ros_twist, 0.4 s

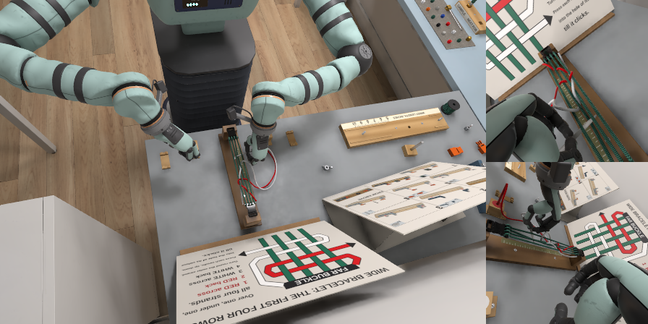R 480 -144 930, 0 0 -100, 71 70 0, 6, tips 14 26 91, 15 53 92, 6 36 62. L 485 33 861, -30 -17 -94, -94 -9 31, 0, tips 15 -32 91, 16 -43 92, 5 -38 53. Base. Camera 790 -153 1596, -35 21 -91, 25 96 12

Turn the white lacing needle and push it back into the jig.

right_twist: {linear: {x: 0.000, y: 0.000, z: 0.000}, angular: {x: 0.00, y: 0.00, z: 0.00}}
right_gripper: {position: 0.006}
right_thumb: {thumb_x: 0.000, thumb_y: 0.000, thumb_z: 0.000}
right_index: {index_x: 0.000, index_y: 0.000, index_z: 0.000}
right_middle: {middle_x: 0.000, middle_y: 0.000, middle_z: 0.000}
left_twist: {linear: {x: 0.000, y: 0.002, z: -0.014}, angular: {x: -0.69, y: -0.01, z: -0.01}}
left_gripper: {position: 0.000}
left_thumb: {thumb_x: 0.000, thumb_y: 0.000, thumb_z: 0.000}
left_index: {index_x: 0.000, index_y: 0.000, index_z: 0.000}
left_middle: {middle_x: 0.000, middle_y: 0.000, middle_z: 0.000}
cmd_vel: {linear: {x: 0.000, y: 0.000}, angular: {z: 0.000}}
